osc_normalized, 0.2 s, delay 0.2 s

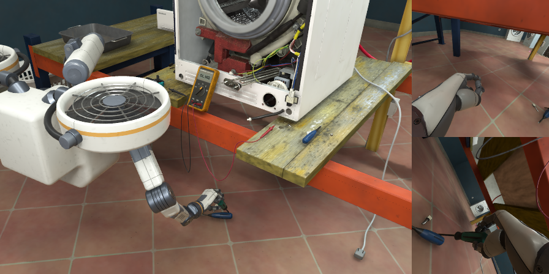R 317 -409 157, 61 -45 -65, 78 20 60, 19, tips 15 30 124, 24 63 125, 7 66 125, -10 43 56, -22 42 51. L 298 71 256, 26 -67 -70, -95 -29 -8, 0, tips 33 -78 94, 28 -110 122, 6 -40 64, -10 -38 59, -22 -38 55. Camera -779 -915 1238, 75 39 -53, 47 -88 1

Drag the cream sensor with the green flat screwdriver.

[-0.076, -0.015, -0.002, 0.000, 0.000, 0.000, 0.91, 0.000, 0.000, 0.000, 0.000, 0.000, 0.000, 0.000, 0.000, 0.000, 0.000, 0.000, 0.000, 0.000, 0.000, 0.000, 0.000, 0.000, 0.000, 0.000, 0.000, 0.000, 1.00, 0.000, 0.000, 0.000, 0.000, 0.000, 0.000, 0.000, 0.000, 0.000, 0.000, 0.000, 0.000, 0.000, 0.000, 0.000]
